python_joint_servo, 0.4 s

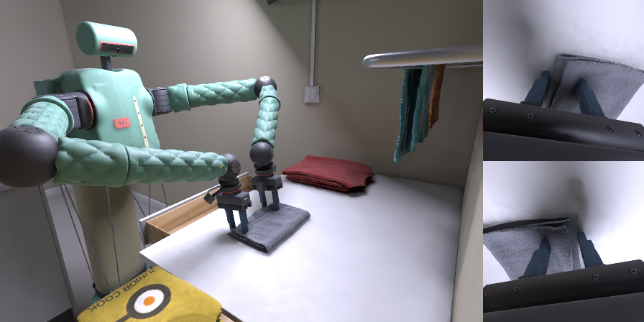R joints 87 37 -106 111 70 -74 0, 718 -85 819, 17 -3 -98, -97 17 -18, 44. L joints 98 35 -119 108 77 -60 -23, 751 100 818, 17 -3 -98, 97 -17 18, 45. Torso joints 653. Base. Camera 1134 -758 1285, -48 83 -29, 87 49 -4
right.servo_j([1.522, 0.640, -1.852, 1.945, 1.224, -1.285, -0.009])
right.gripper.move(0.044)
left.servo_j([1.702, 0.606, -2.080, 1.884, 1.352, -1.043, -0.403])
left.gripper.move(0.045)
torso.move(0.653)
base.move(0.000, 0.000, 0.000)

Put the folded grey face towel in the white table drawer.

right.servo_j([1.519, 0.636, -1.855, 1.937, 1.223, -1.287, -0.014])
right.gripper.move(0.040)
left.servo_j([1.699, 0.604, -2.079, 1.876, 1.355, -1.042, -0.409])
left.gripper.move(0.037)
torso.move(0.652)
